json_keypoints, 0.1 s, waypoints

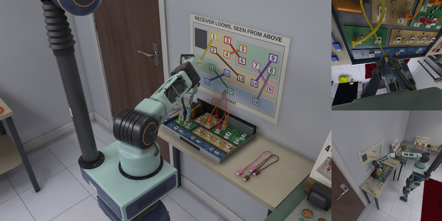R 504 281 94, -37 -32 -87, 39 -91 16, 12. Base. Camera -389 -675 991, 52 65 -55, 75 -66 -6
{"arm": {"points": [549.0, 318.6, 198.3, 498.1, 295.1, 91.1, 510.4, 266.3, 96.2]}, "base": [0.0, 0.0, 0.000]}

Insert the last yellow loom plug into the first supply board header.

{"arm": {"points": [550.3, 315.5, 232.5, 510.4, 290.3, 121.8, 517.7, 272.0, 125.1]}, "base": [-0.2, -0.1, 0.000]}
